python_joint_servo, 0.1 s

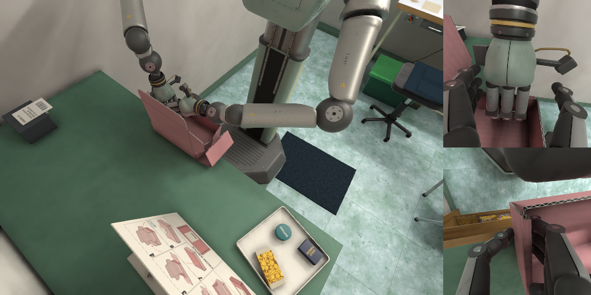R joints 68 47 -98 102 -58 -10 48, 450 -180 802, -2 24 -97, -2 97 24, 6, tips 0 -13 144, 23 10 146, 0 11 145, -23 12 146. L joints 46 25 -89 91 -12 9 134, 438 -177 880, 6 -95 -31, -100 -6 1, 120, tips 0 70 145, 23 -68 147, 0 -68 147, -23 -68 146. Torso joints 796. Base. Camera 867 364 1577, -46 -30 -84, -63 78 7
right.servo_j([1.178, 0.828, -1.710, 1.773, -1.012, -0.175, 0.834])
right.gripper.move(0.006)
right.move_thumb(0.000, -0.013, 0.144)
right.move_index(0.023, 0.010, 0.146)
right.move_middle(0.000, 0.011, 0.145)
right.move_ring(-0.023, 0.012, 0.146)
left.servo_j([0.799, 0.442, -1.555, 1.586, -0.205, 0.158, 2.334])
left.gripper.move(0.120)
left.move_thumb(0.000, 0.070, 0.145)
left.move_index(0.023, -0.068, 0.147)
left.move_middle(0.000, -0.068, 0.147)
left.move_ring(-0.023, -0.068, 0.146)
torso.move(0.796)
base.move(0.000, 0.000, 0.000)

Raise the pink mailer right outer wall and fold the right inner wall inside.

right.servo_j([1.181, 0.827, -1.709, 1.771, -1.015, -0.167, 0.834])
right.gripper.move(0.000)
right.move_thumb(0.000, -0.009, 0.143)
right.move_index(0.023, 0.007, 0.145)
right.move_middle(0.000, 0.008, 0.144)
right.move_ring(-0.023, 0.010, 0.145)
left.servo_j([0.795, 0.427, -1.554, 1.539, -0.240, 0.186, 2.387])
left.move_index(0.023, -0.069, 0.147)
left.move_ring(-0.023, -0.070, 0.147)
torso.move(0.795)
